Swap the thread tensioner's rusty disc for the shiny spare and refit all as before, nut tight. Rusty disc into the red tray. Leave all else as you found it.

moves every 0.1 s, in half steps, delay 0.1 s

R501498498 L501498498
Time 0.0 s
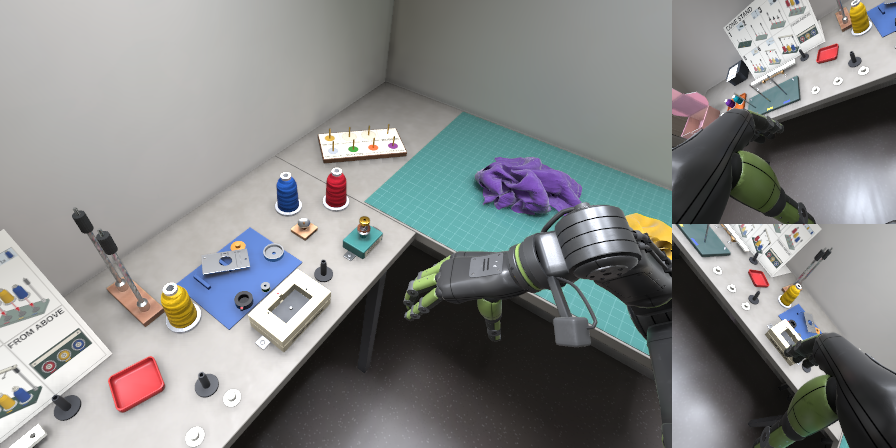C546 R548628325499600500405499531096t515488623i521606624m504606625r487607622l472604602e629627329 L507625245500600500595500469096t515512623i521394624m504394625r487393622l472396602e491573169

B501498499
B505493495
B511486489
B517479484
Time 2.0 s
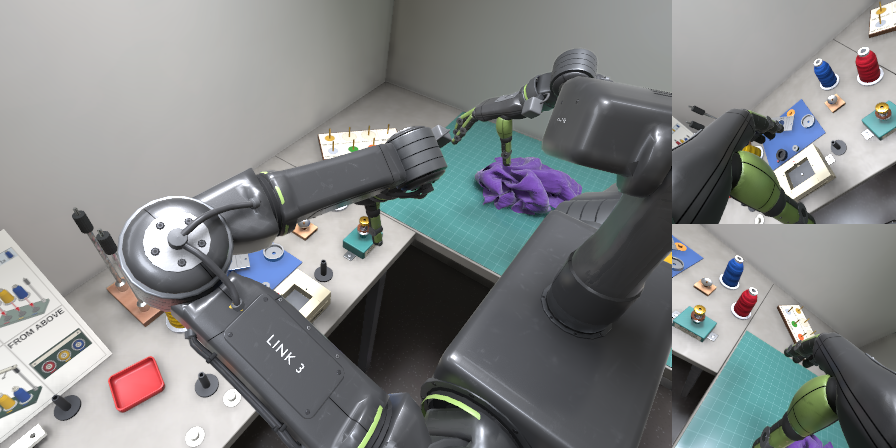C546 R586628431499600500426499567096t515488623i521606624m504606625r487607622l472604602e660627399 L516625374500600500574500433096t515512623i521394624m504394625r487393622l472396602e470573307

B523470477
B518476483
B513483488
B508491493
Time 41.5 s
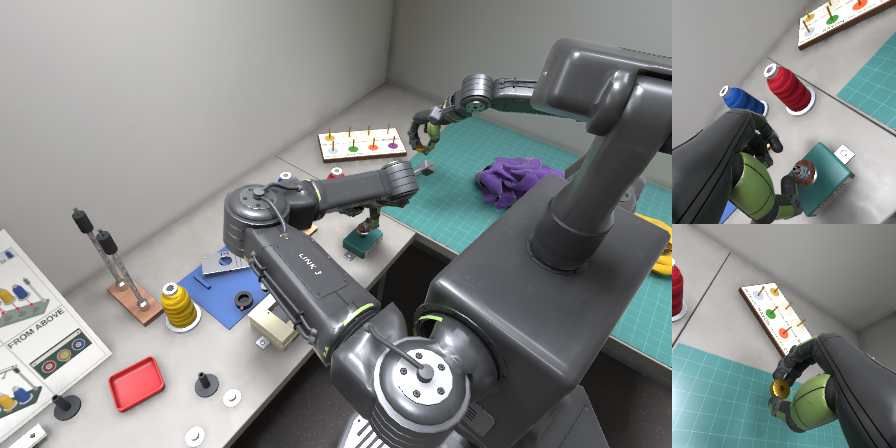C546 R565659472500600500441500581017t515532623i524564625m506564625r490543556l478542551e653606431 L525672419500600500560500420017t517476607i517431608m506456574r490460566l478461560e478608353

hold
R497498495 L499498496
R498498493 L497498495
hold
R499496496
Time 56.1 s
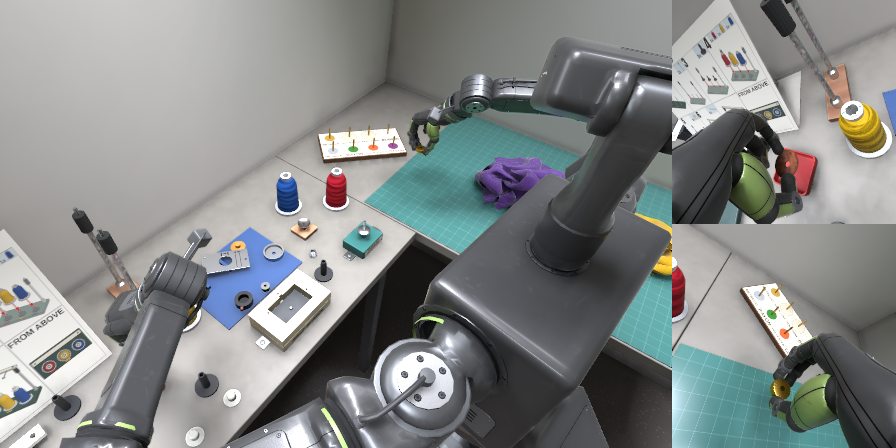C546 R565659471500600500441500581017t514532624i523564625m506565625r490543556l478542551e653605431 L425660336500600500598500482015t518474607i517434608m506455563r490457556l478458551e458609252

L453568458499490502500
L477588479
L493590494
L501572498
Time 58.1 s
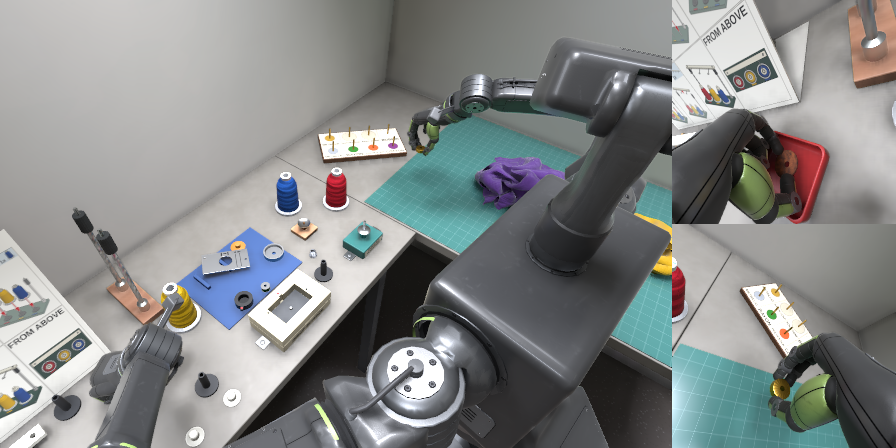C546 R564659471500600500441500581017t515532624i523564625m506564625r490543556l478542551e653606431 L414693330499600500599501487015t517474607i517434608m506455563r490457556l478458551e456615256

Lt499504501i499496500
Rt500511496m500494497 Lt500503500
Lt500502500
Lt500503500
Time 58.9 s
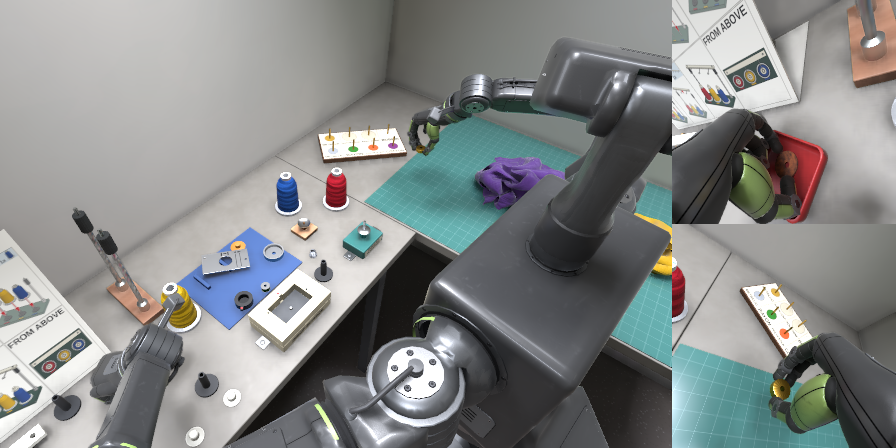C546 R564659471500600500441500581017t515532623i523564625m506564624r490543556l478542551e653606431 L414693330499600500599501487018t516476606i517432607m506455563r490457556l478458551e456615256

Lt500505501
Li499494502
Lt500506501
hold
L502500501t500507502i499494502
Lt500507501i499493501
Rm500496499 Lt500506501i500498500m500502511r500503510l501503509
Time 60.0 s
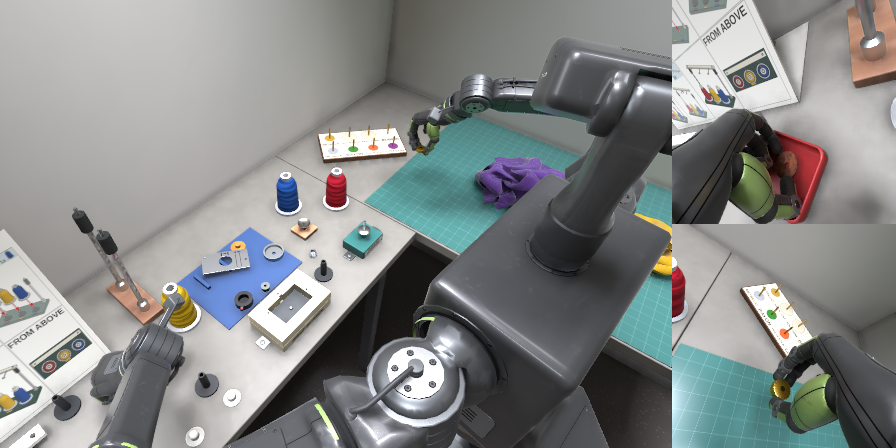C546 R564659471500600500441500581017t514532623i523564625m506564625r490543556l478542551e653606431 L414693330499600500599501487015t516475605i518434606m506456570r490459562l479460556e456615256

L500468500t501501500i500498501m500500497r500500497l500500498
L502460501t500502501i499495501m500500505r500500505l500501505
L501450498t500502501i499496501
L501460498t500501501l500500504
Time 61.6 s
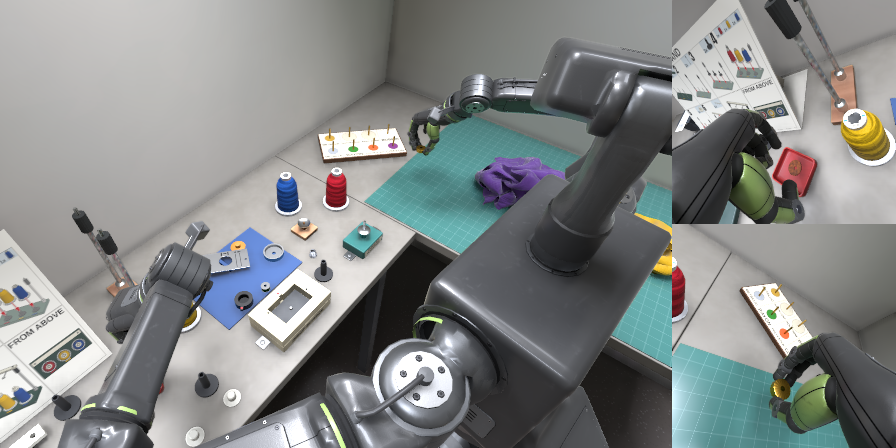C546 R564659471500600500441500581017t514532623i523564625m506564625r490543556l478542551e653606431 L434660345499600500599501487025t517481606i517426608m506457574r490460566l479461560e453608263

L588498565
L587500567
Rt502511497m500494497 L584500571
L581498574
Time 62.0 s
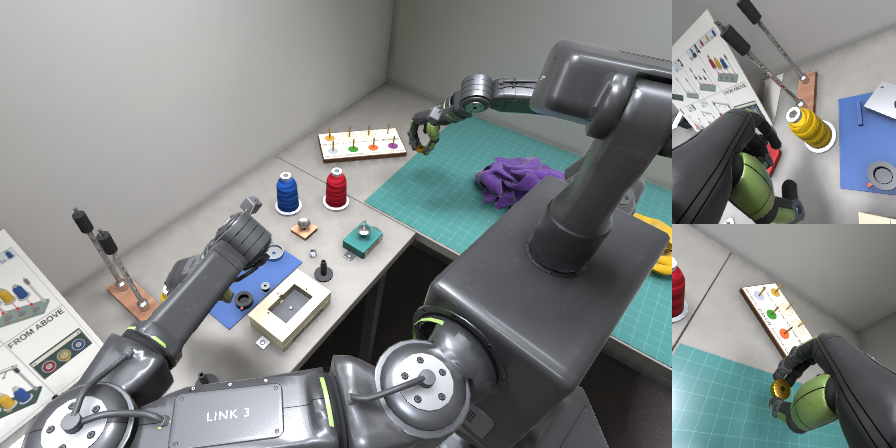C546 R565659471500600500441500581017t514532623i523564625m506564625r490543556l478542551e653606431 L453660359499600499599501487025t517481606i517426608m506457574r490460566l479461560e449607284

L576498579502502499500
Rm500495499 L572500584e512478615
L565500588501506498500e524458616
L558496592500508500500e532460610
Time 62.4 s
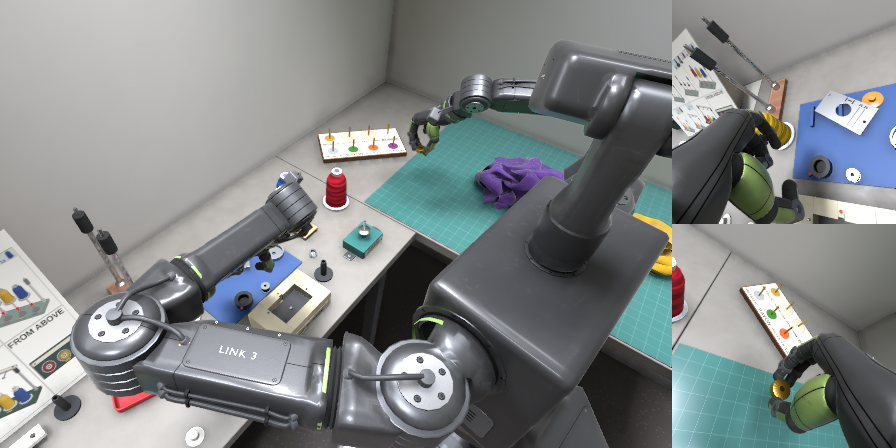C546 R565659471500600500441500581017t515532623i523564625m506564624r490543556l478542551e653606431 L466660375499600500599501486025t517481606i517426608m506457574r490460566l479461560e449605303

L551496595500508500500
L546500598501508498500
L539500600502508499500
L539498600502508501500
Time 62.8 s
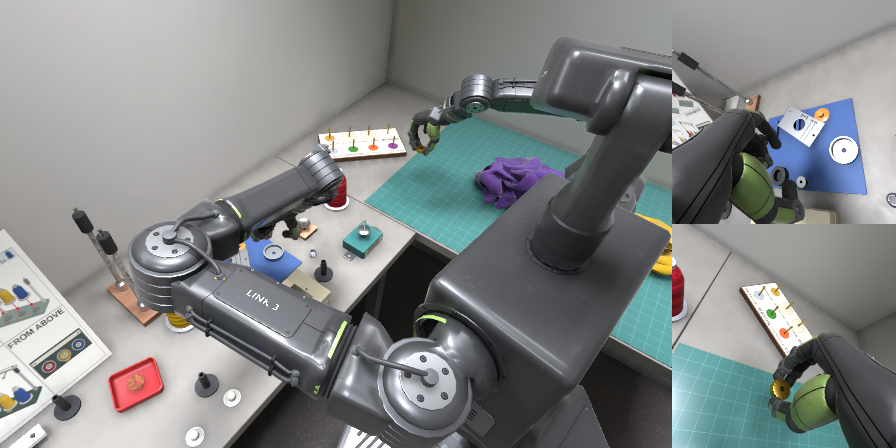C546 R565659471500600499441500581017t515532623i523564625m506564625r490543556l478542551e653606431 L477660397500600499598500480025t517481606i517426608m506457574r490460566l479461560e457600326

L541498600502508501500
L539500600502508501500
L537518593502508499500
L532542581502508499500
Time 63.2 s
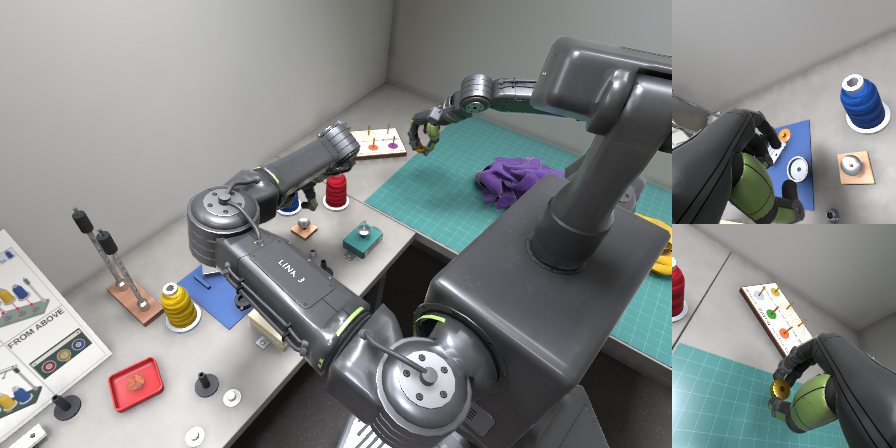C546 R565659471500600500441500581017t515532623i523564625m506564625r490543556l478542551e653606431 L487661421500600499597500474025t517481606i517426608m506457574r490460566l479461560e472603347

L519570551e541556540
L507584521502502501500e522574518
Rt500511497i500493498 L500574500e511570507
L497548495e506548502
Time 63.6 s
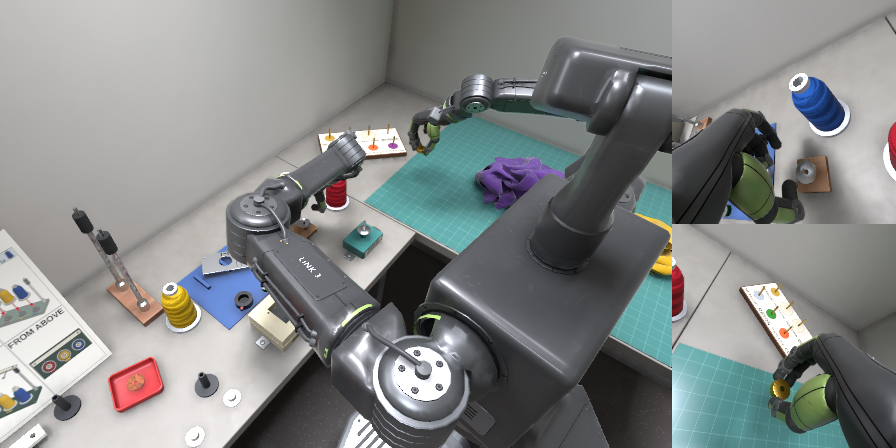C546 R565659471500600500441500581017t515532623i523564625m506564625r490543556l478542551e653605431 L490677429500600500596500472025t517481606i517426608m506457574r490460566l479461560e478615353

L499524496
Rt500513497i499492498m500494498
hold
L499498498
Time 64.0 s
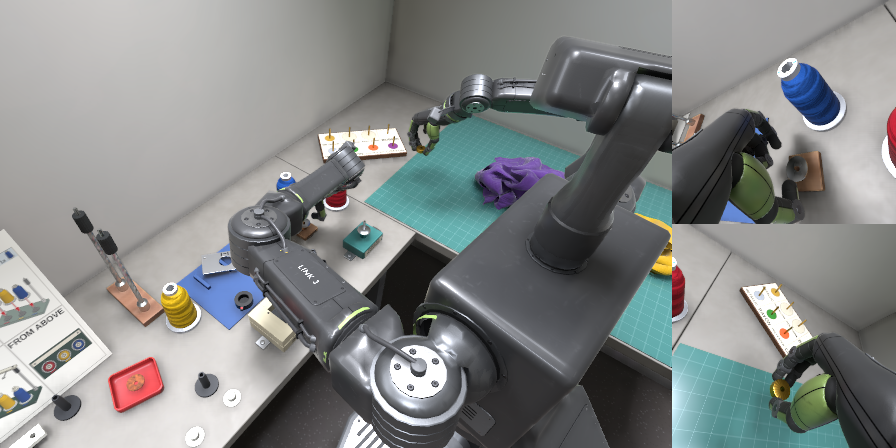C546 R565659471500600500441500581017t514531624i524563625m506564625r490543556l478542551e653606431 L490680428500600500596500472025t517481606i517426608m506457574r490460566l479461560e478618352

Rt502514496
hold
hold
L497496495
hold
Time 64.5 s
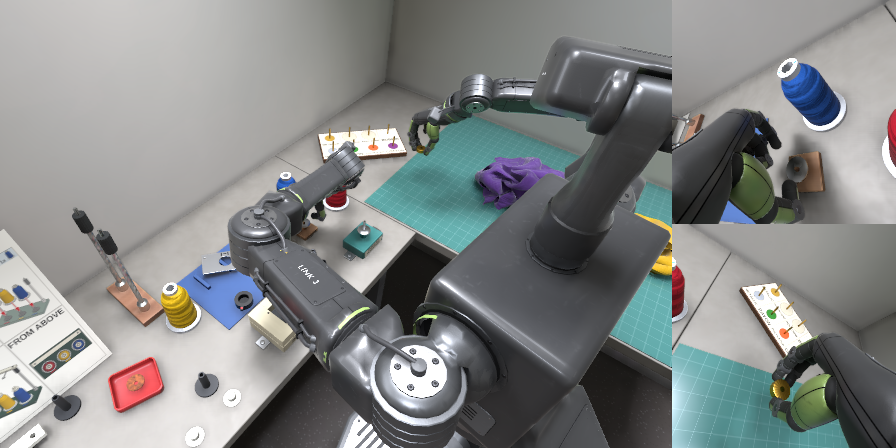C546 R565659471500600500441500581017t514532624i524563625m506564625r490543556l478542551e653606431 L490680428500600500596500472025t517481606i517426608m506457574r490460566l479461560e478618352

hold
Rt503514496m500493497 L501498498
hold
L501504498
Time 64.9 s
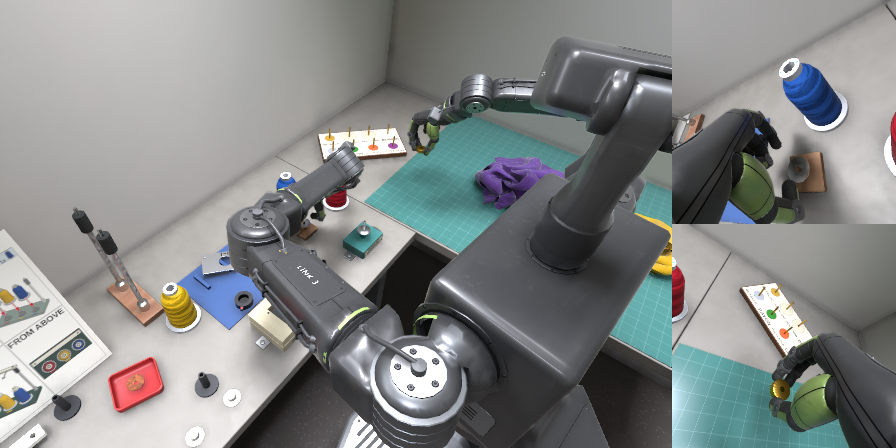C546 R565659471500600500441500581017t514531624i524563625m506564625r490543556l478542551e653606431 L489680428500600500596500472025t517481606i517426608m506457574r490460566l479461560e478618352

L499514496
L499522496
L499524498e508524502
L501522498e506526500
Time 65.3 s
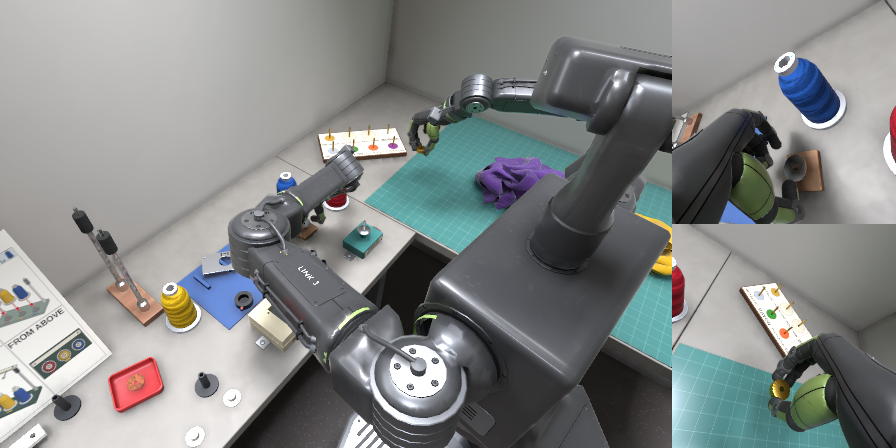C546 R565659471500600500441500581017t515531624i524563625m506564625r490543556l478542551e653605431 L489684428500600500596500472025t517481606i517426608m506457574r490460566l479461560e479621352

L501520496e506528500
L501516496
hold
hold
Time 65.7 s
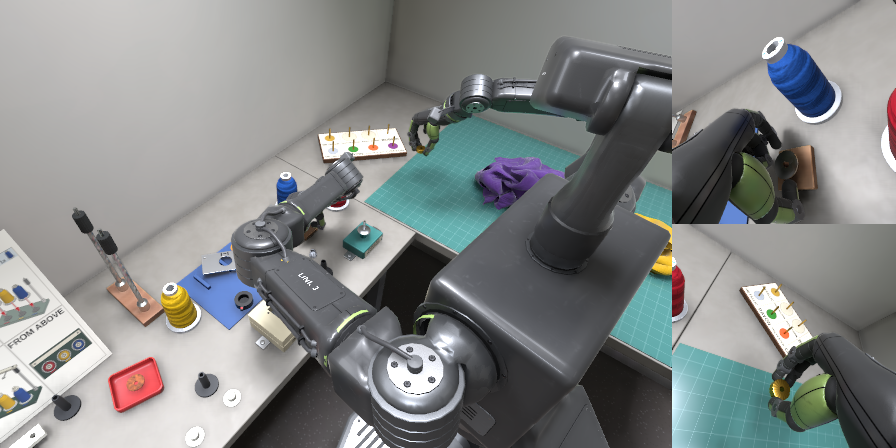C546 R565659471500600500441500581017t515531624i524563625m506564625r490543556l478542551e653605431 L489688428500600500596500472025t517481606i517426608m506457574r490460566l479461560e479625352

hold
Lt500496500i500505500
hold
Lt500496500i500505500
Rt503514495m500494498 Lt500497500i500505500
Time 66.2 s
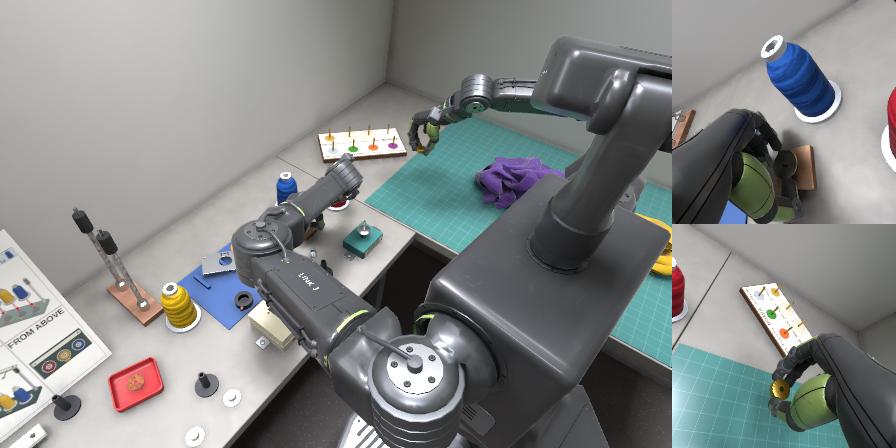C546 R565659471500600500441500581017t515531624i524563625m506564625r490543556l478542551e653605431 L489688428500600500596500472019t517477606i517430608m506457574r490460566l479461560e479625352

Li500505500
Lt501498500i501505500
Lt500500499i500501499
Lt500497498i500502498m500500498r500500498l500500498
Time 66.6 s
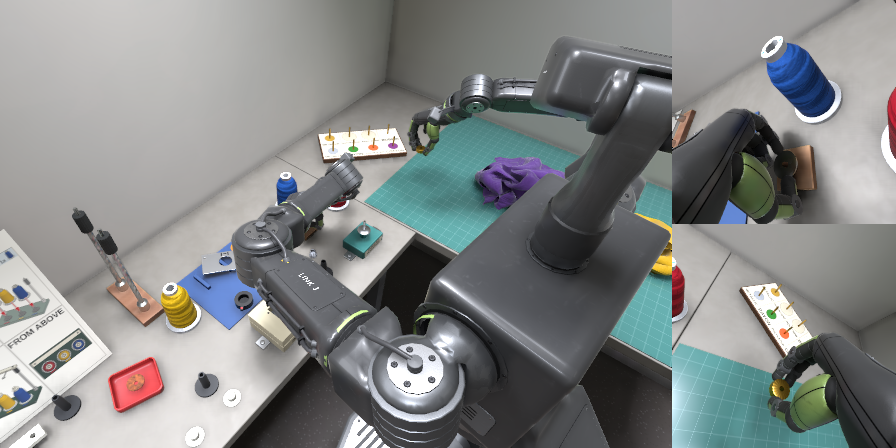C546 R565659471500600500441500581017t516532624i524563625m506564625r490543556l478542551e653605431 L489688428500600500596500472016t517476607i517434608m506457574r490460566l479461560e479625352

Lt500496498i501503498m500500497r500500497l501500497
Lm500500497
Lt500497500i501505499m500500497r500500497l501499497
Lt500497499i500506499m500500497r500500497
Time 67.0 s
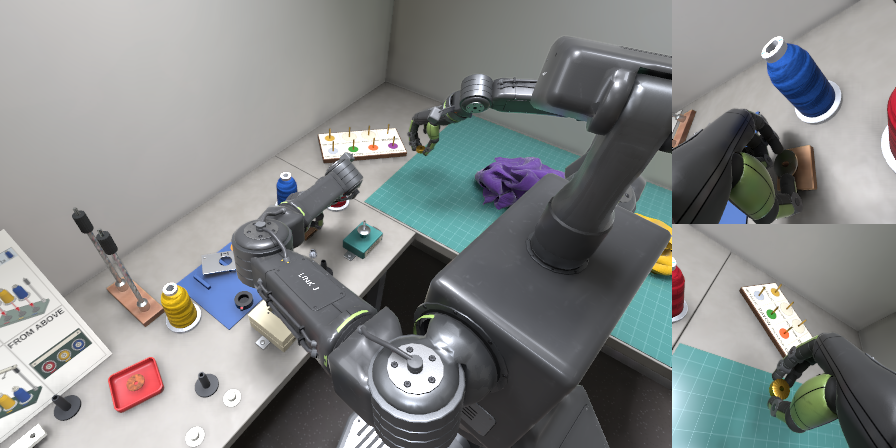C546 R565659471500600500441500581017t516532624i524563625m506564625r490543556l478542551e653605431 L489688428500600500596500472014t517474606i518433607m506457571r490460563l479461557e479625352

Lm500500497l500500498
Lt500498499i500504499m500500497r500500497l500500498
hold
hold
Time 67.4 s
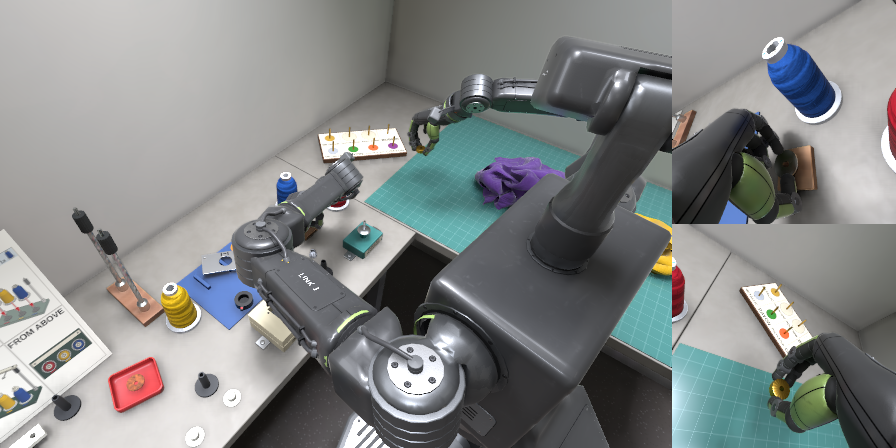C546 R565659471500600500441500581017t516532624i524563625m506564625r490543556l478542551e653605431 L489688428500600500596500472014t517474606i517434608m506457567r490460560l479460554e479625352

L499500496m500499499r499498500l500499500
L499494496
L499484498
L501466498
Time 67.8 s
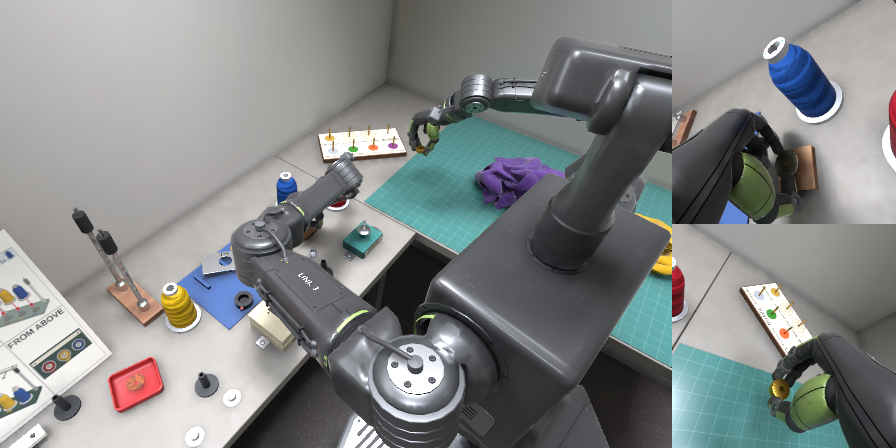C546 R565659471500600499441500581017t516532624i524563625m506564625r490543556l478542551e653605431 L489687428500600500596500472014t517474607i517434608m506456566r490458559l478459554e479625351

L501448498i501505498r500500499
Rt501514496i498492497m500495498 L502430499
L505414497t500497499m500500499r500499498l500500498
L514418494500504500500
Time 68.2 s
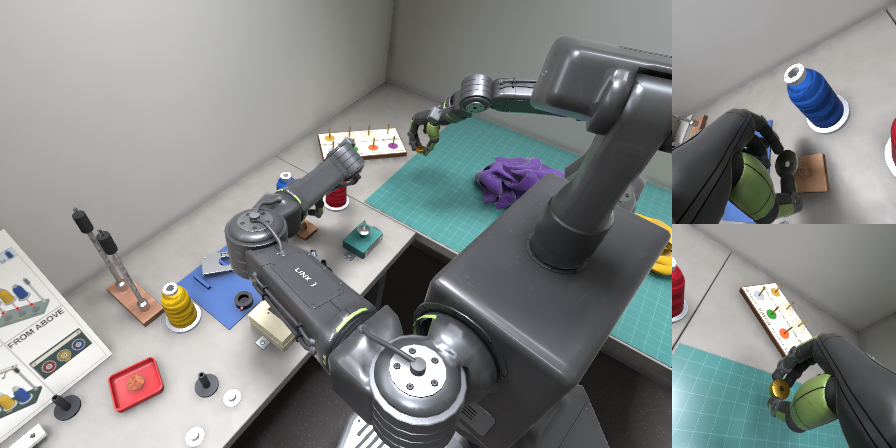C546 R565659471500600500441500581017t516532624i524563625m506564625r490543556l478542551e653605431 L490673428500600500596500472015t517474607i517433608m506456565r490458558l478459553e477617352

L528438489500512500500t500497498i501506497m500499498r500499498l500499498
L541460486500522500500
L552476483500530500500e493494494
L559488481500534500500
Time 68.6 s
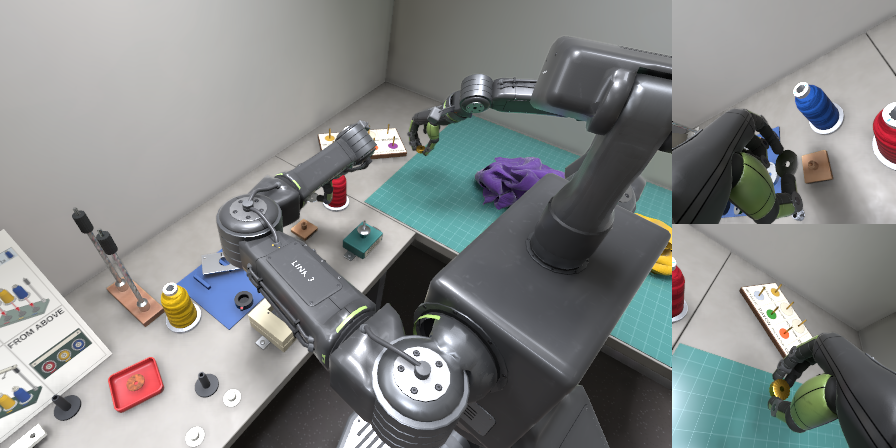C546 R565659471500600499441500581017t515531624i524563625m506564625r490543556l478542551e653605431 L498664426500600500591500458015t518474607i517433608m506455564r490457556l478458551e476612351

L564496478500534500500
L568496479500534500500
L570496480500534500500
L572500478500534500500
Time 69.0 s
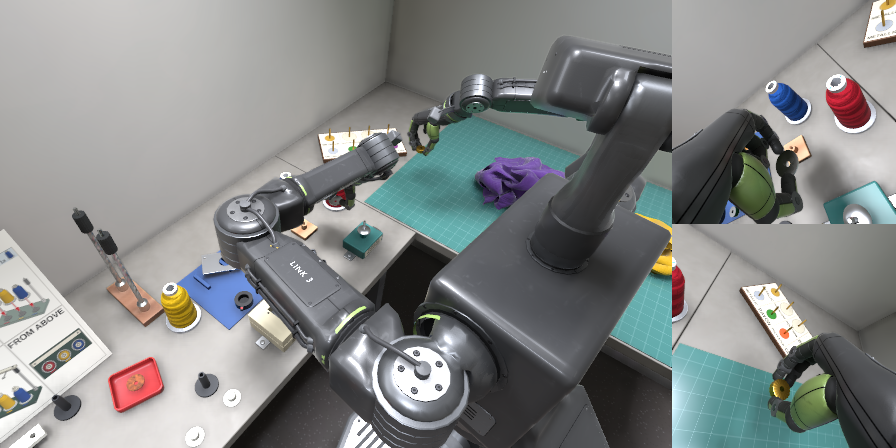C546 R565659471500600499441500581017t515531624i524563625m506564625r490543556l478542551e653605431 L512663422499600500577501436015t518474607i517433608m506455564r490457556l478458551e476611351

L573504476501534498500
L559508481501530498500
L537514487500522500500
L519514493500512500500
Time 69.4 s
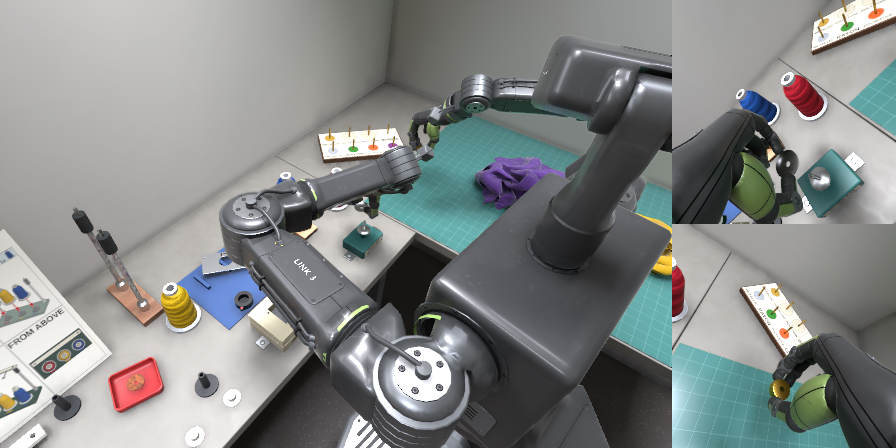C546 R565659471500600500441500581017t515531624i524563625m506564625r490543556l478542551e653605431 L525665418499600500562501421015t518474607i517433608m506455564r490457556l478458551e477612352

hold
hold
hold
L499510496500500506500e509510506
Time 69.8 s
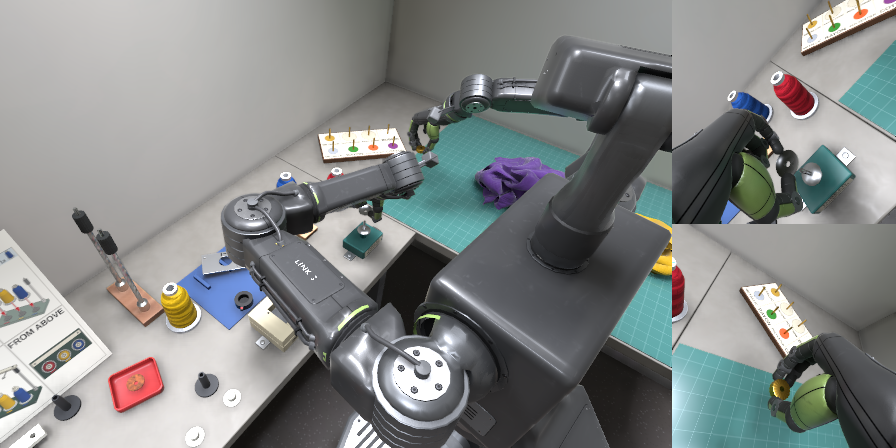C546 R565659471500600500441500581017t515531624i524563625m506564625r490543556l478542551e653605431 L526666418500600500560500420015t518474607i517433608m506455564r490457556l478458551e477612352

L501524496499500512500e516528511
L501530496499500510500t498497498m500500499r500500499e514536508
L501524496e508530502
L499516496e506520502
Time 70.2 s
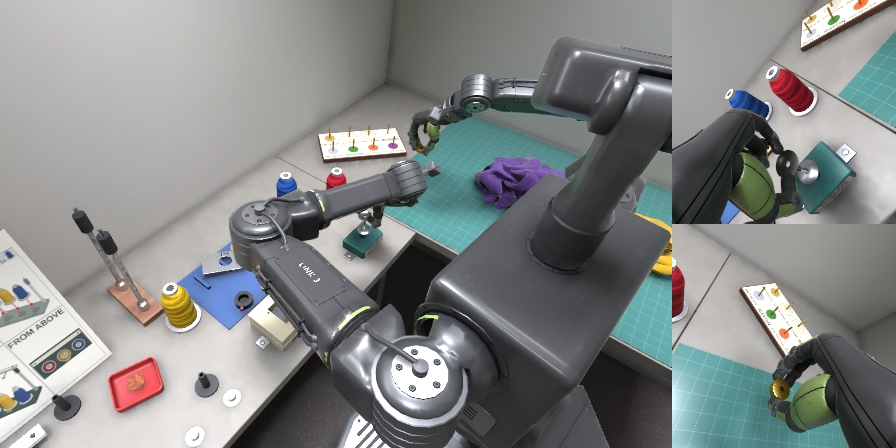C546 R565659471500600500441500581017t515531624i524563625m506564625r490543556l478542551e653605431 L526672418494600500560504420015t517474607i517433608m506455563r490457556l478458551e479617353

hold
hold
hold
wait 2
Rt500514496 L501498498
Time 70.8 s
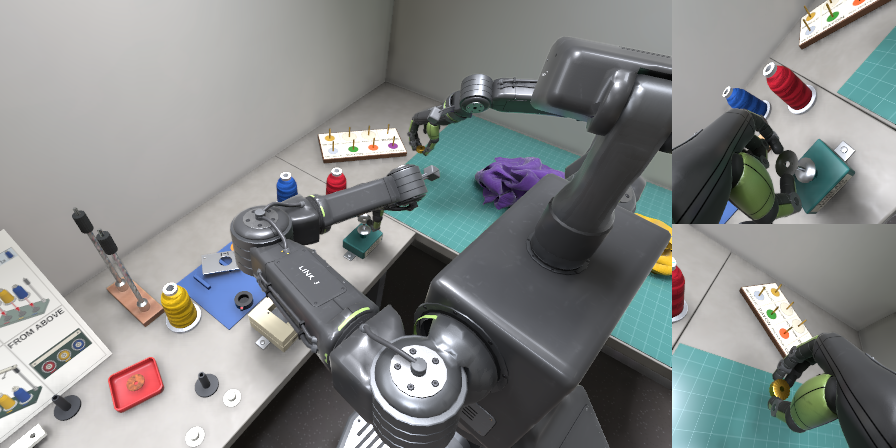C546 R565659471500600500441500581017t515531624i524563625m506564625r490543556l478542551e653606431 L525673418493600500560504420015t517474607i517433608m506455563r490457556l478458551e479619353

L501500498
L501502498
L501506498
L501508498
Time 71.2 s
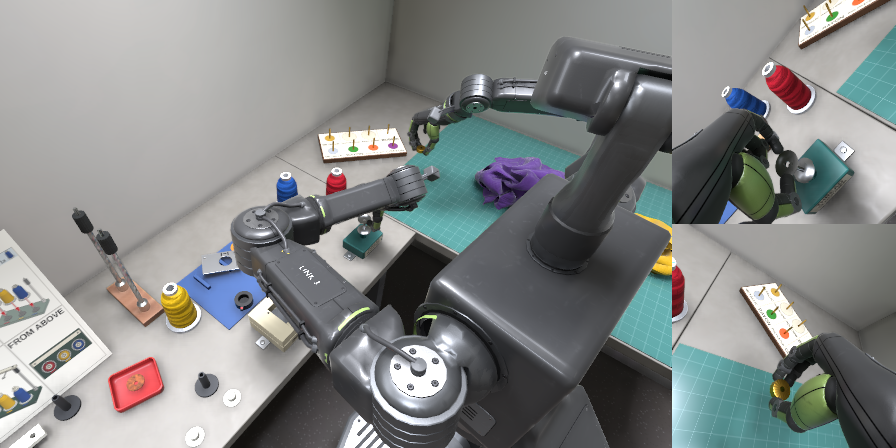C546 R565659471500600500441500581017t514532624i524563625m506564625r490543556l478542551e653606431 L526674418494600500560504420015t517474607i517433608m506455563r490457556l478458551e479620353

L501510496e502518499
L501510496e503528497
L499510498e503526497
L499510498e504518499
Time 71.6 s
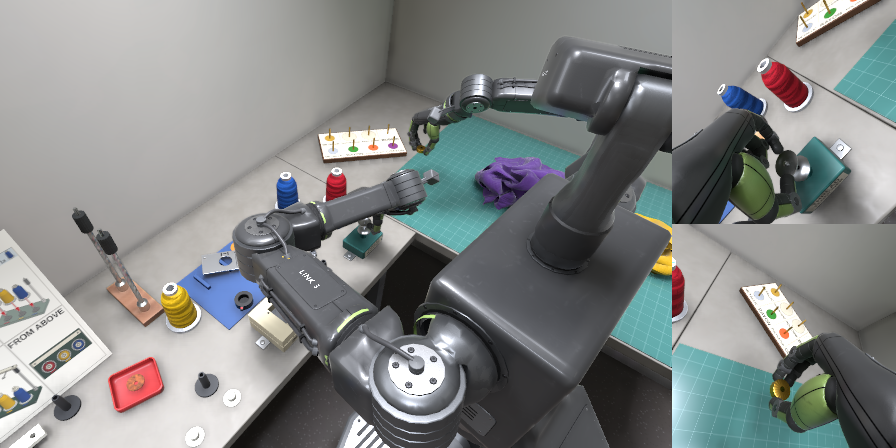C546 R565659471500600500441500581017t514532624i524563625m506564625r490543556l478542551e653605431 L526676418494600500560504420015t517474607i517433608m506455563r490457556l478458551e480623353

L499508498e502512499
Rt503514496 L501508498
L501510498
L501510496
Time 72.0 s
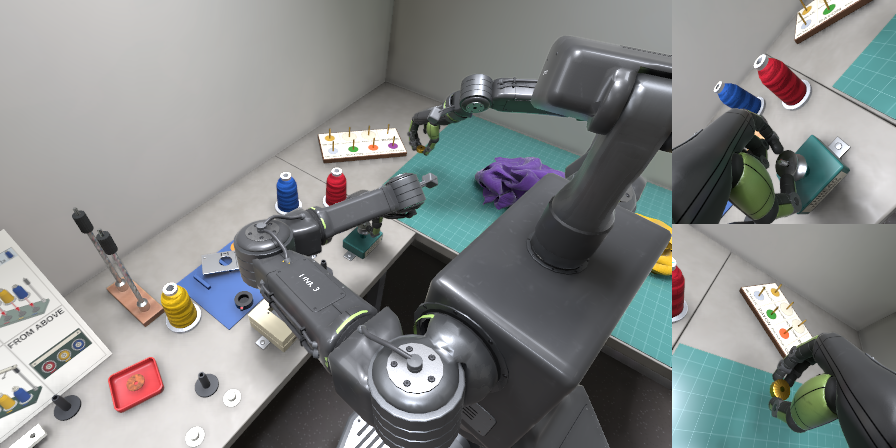C546 R565659471500600500441500581017t515531624i524563625m506564625r490543556l478542551e653605431 L526679418494600500560504420015t517474607i517433608m506455563r490457556l478458551e480626352

L499508496
L499506498
hold
hold
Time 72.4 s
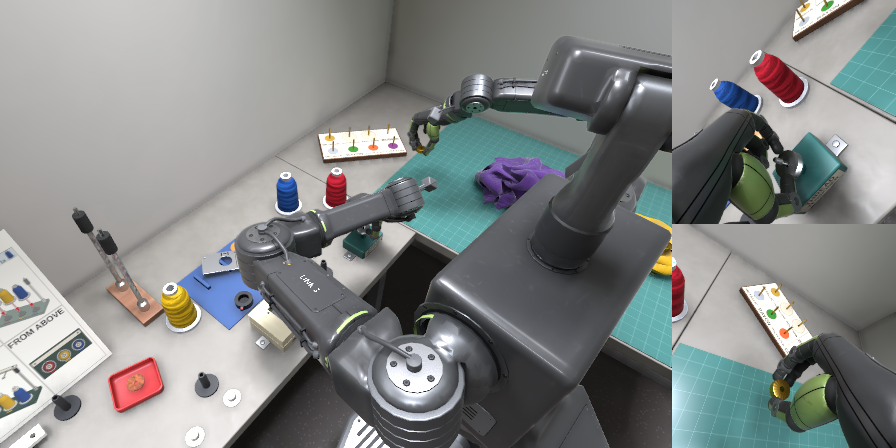C546 R565659471500600500441500581017t515531624i524563625m506564625r490543556l478542551e653605431 L526681418494600500560504420015t517474607i517433608m506455563r490457556l478458551e480627352

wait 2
Lt500498499i501505498
Lt500499500i500502500
Lt500501500i500499500
Lt500504500i500497500
Lt499506500i499494500
Li499494500m500501505r500502504l501502502
Lt500502500m500502507r500501504l500501503
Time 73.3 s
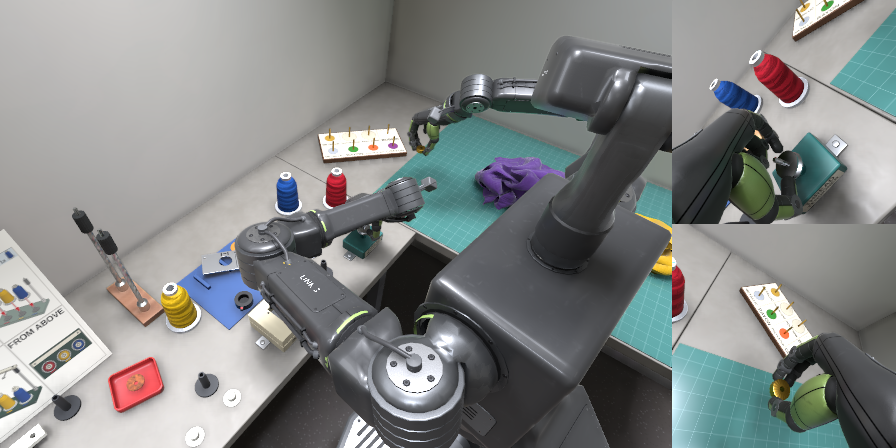C546 R565659471500600500441500581017t515531624i524563625m506564625r490543556l478542551e653605431 L526681418494600500560504420022t516479607i517429608m506455563r490457556l478458551e480627352

Lm500502507r500502507l501502506
Lm500500506l500501503
Lm500500505r500500504l501502503
L501496498r500500502l501501503
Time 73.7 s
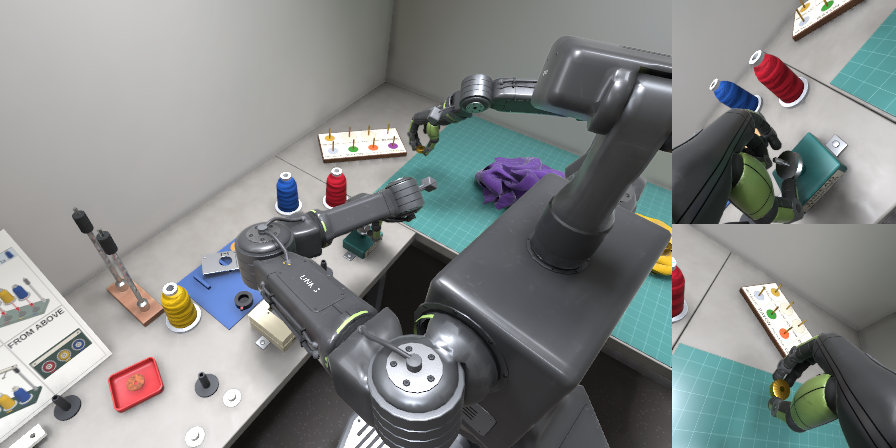C546 R565659471500600500441500581017t515531624i524563625m506564625r490543556l478542551e653605431 L526681418494600500560504420023t516480607i516426608m506457572r490460563l478461556e480627352

L501484498r500500502
L501470498t501495500i501505500r500501502
L501460496
L499456498t500499499i500501499r500500501
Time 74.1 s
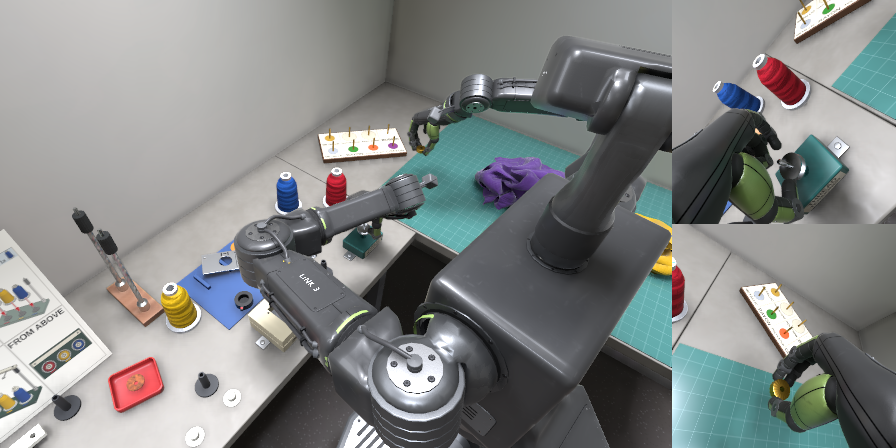C546 R565659471500600500441500581017t515531624i524563625m506564625r490543556l478542551e653605431 L526678418494600500560504420022t517479607i517427608m506457574r490460565l479462559e480625352

L491458495500494500500t500498499i500502499m500500499r500500499l500499500
L479464492500484500500t500499500i500502500m500499500r500499500l500499501
L457476484501476498500t500501500l500499500e484476491
L435486478501468496500t500499500m500500501r500500501e470476479
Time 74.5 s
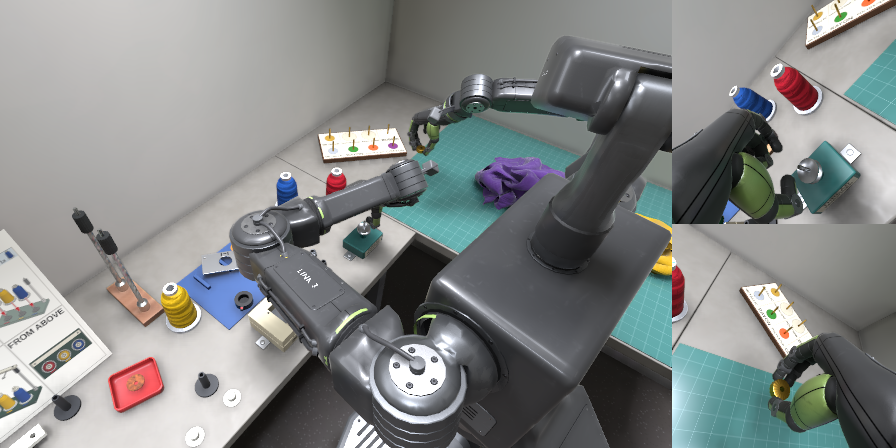C546 R565659471500600499441500581017t515531624i524563625m506564625r490543556l478542551e653605431 L523669417494600500566504425016t517475606i517432607m506456574r490460566l479461559e478619352

L426494476501464496500i500502499m500501500r500501500e468482475
L430498477501464496500t500499500i500500499l500501500e473476478
L434502478501464496500i500499500e477484479
L439506479501464496500i500499501m500499500e481502480
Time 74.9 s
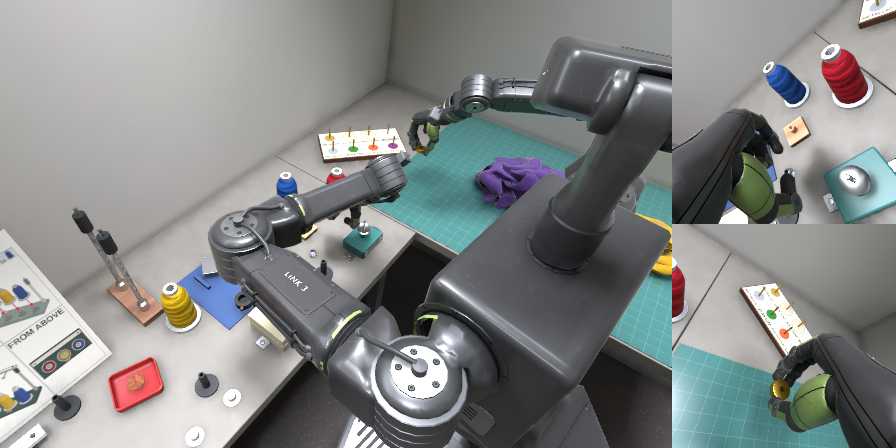C546 R564659471500600500441500581017t515531624i524563625m506564625r490543556l478542551e653605431 L509668413497600499581502442014t517474606i517433607m506457574r490460566l479461559e472616347

L447518481501468496500e486514484
L457534484501474498500r500499500
L472554488500486500500
L484572491
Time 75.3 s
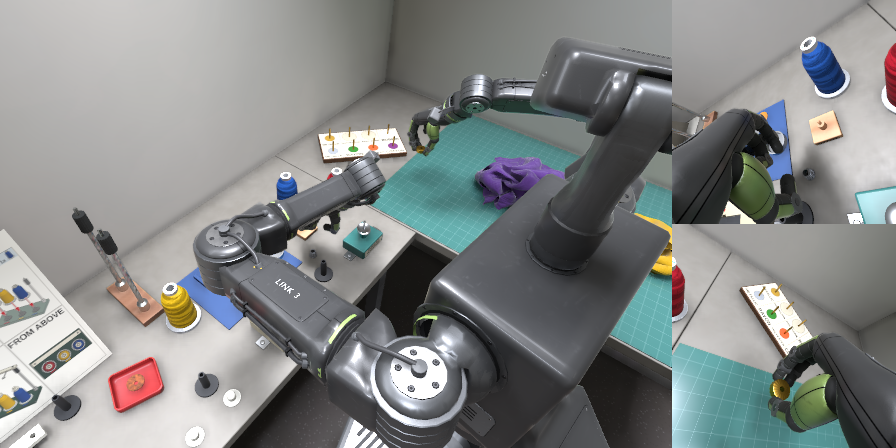C546 R565659471500600500441500581017t515531624i524563625m506564625r490543556l478542551e653606431 L497674409500600500593500464016t517474606i517432608m506456574r490460566l479461559e468620342

L493566494
L497544497
L501520498
hold
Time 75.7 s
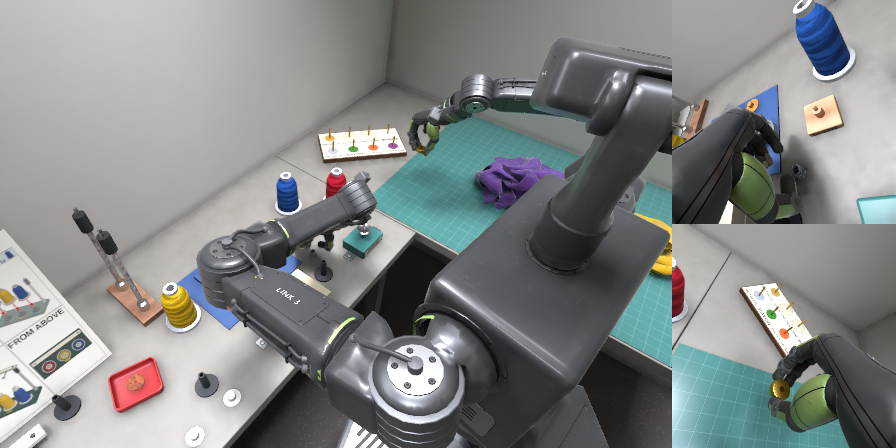C546 R565659471500600500441500581017t515531624i524563625m506564625r490543556l478542551e653606431 L495686409500600500593500464016t517474606i517432608m506456574r490460566l479461559e469625342

hold
L501498498
L499500498
L497510495
L496518493
